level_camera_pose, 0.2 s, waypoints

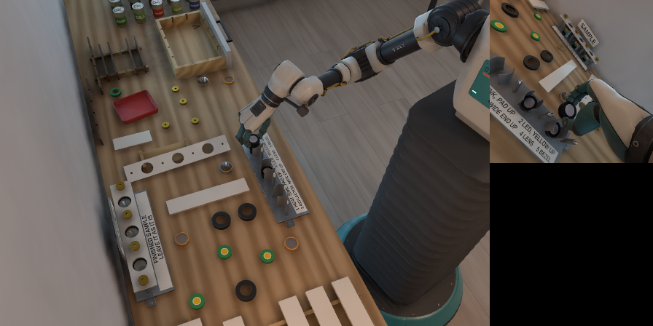R 27 1043 871, -6 100 8, -83 -1 -56, 31, tips 15 24 124, 24 70 126, 6 70 125, -10 43 56, -22 42 51. Base. Camera 1158, 0 80 60, 100 0 0
R507761468494600508417499444031t500500500i500500500m500500500r500500500l500500500 B500500500

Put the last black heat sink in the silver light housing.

R507760467494599508417500444017t503533487i498481495m500483494l501499501 B512533483
